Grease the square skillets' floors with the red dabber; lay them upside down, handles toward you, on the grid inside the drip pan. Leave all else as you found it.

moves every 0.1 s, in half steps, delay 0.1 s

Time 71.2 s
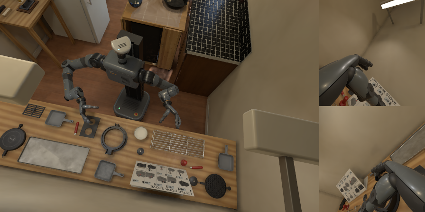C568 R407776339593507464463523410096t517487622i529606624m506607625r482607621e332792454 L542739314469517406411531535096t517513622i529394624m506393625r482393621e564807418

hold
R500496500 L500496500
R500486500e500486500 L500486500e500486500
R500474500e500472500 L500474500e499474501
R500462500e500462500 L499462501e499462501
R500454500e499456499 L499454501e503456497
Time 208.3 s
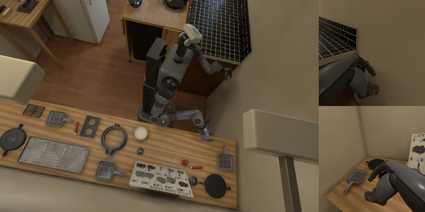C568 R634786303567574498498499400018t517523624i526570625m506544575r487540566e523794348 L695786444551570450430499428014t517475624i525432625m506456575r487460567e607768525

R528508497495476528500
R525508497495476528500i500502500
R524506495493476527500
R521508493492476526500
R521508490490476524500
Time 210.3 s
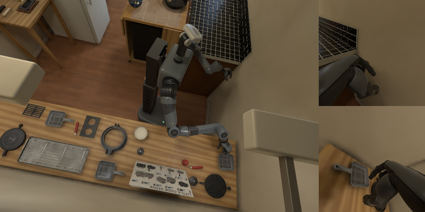C568 R661799279491594468582488444029t517515624i526578625m506544575r487540566e555770312 L695786444551570450430499428014t517475624i525432625m506456575r487460567e607768525

R545510463475476509500
R548512465475476509500
R550512465475476509500
R552514464473476507500
R549512467475478506500
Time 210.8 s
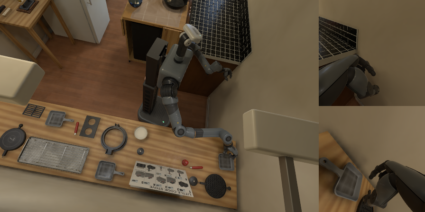C568 R674801268492582444593487467029t517515624i526578625m506544575r487540566e564765312 L695786444551570450430499428014t517475624i525432625m506456575r487460567e607768525

R529508481486486503500
hold
hold
R497498500
R501502504
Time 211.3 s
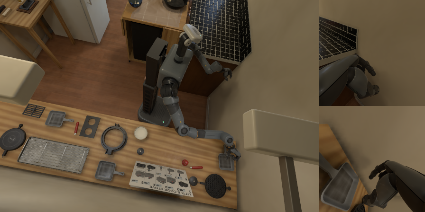C568 R679803264495577436596486476029t517515624i526578625m506544575r487540566e570763313 L695786444551570450430499428014t517475624i525432625m506456575r487460567e607768525

R510522532
R516540563
R519546578e516522527
R519546578e517520528
R518546570e519520532
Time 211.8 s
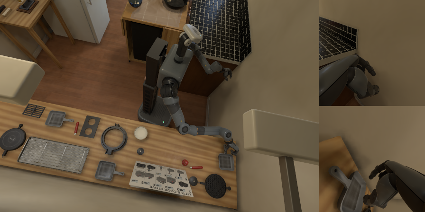C568 R683811277495577436596486476029t517515624i526578625m506544575r487540566e572767317 L695786444551570450430499428014t517475624i525432625m506456575r487460567e607768525

R515548562e519520532
R512546545
R507542527
R503536508500500500500
R497530497
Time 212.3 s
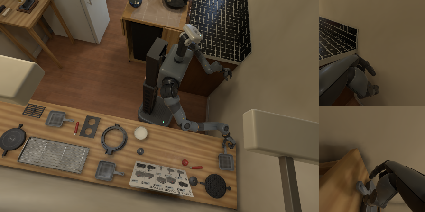C568 R686823290495577436596486476029t517515624i526578625m506544575r487540566e576771325 L695786444551570450430499428014t517475624i525432625m506456575r487460567e607768525

R497526494
R500524494
R500514497
R501504501
hold
